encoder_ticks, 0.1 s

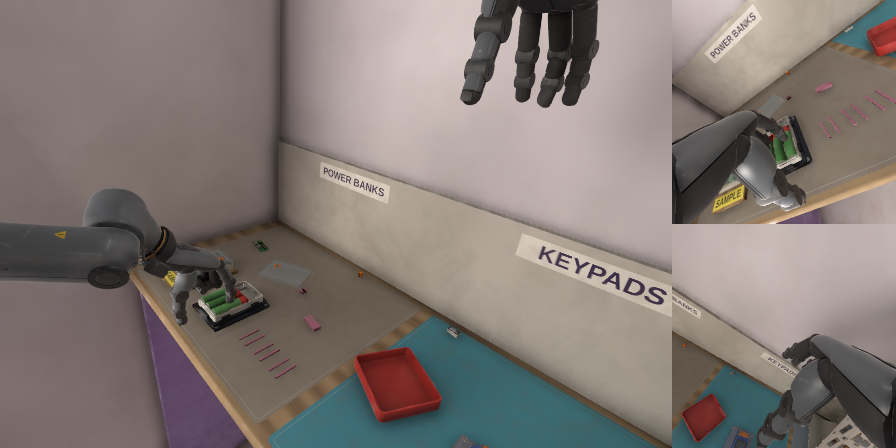R joints 93 41 -67 84 -114 82 -117, 604 33 442, 0 0 -100, 100 0 0, 96, tips 17 -13 122, 29 106 124, 6 107 125, -18 107 121. L joints -27 35 -10 111 5 -44 38, 407 383 44, 2 -1 -100, -97 -24 -2, 48, tips 17 -3 124, 28 -91 125, 6 -44 75, -13 -41 67. Torso joints 844. Camera 246 -155 457, 58 70 -42, 79 -61 7
3108,2516,1281,3000,752,2976,714,96,17,-13,122,29,106,124,6,107,125,-18,107,121,1739,2448,1931,3315,2109,1549,2485,48,17,-3,124,28,-91,125,6,-44,75,-13,-41,67,844

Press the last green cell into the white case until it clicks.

3109,2518,1282,3003,753,2977,715,96,17,-13,122,29,106,124,6,107,125,-18,107,121,1736,2464,1935,3342,2129,1514,2484,49,17,-2,124,27,-90,125,6,-44,75,-13,-41,67,844
